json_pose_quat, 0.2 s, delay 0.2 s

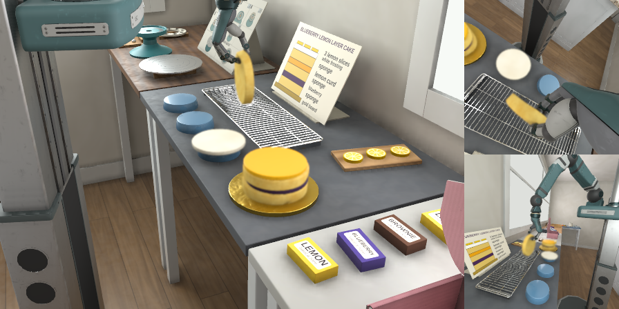R 387 386 1075, 60 6 -80, -79 -8 -60, 18, tips 15 28 125, 21 60 126, 4 62 125. Camera 269 -979 1469, 6 89 -46, 100 -7 -1
{"arm": {"position": [0.387, 0.386, 1.075], "rotation": [0.235, -0.703, 0.637, -0.213], "gripper": 0.018, "thumb": [0.015, 0.028, 0.125], "index": [0.021, 0.060, 0.126], "middle": [0.004, 0.062, 0.125]}}

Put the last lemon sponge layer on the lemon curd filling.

{"arm": {"position": [0.405, 0.285, 1.094], "rotation": [0.214, -0.648, 0.693, -0.233], "gripper": 0.015, "thumb": [0.015, 0.030, 0.124], "index": [0.021, 0.058, 0.125], "middle": [0.004, 0.061, 0.125]}}
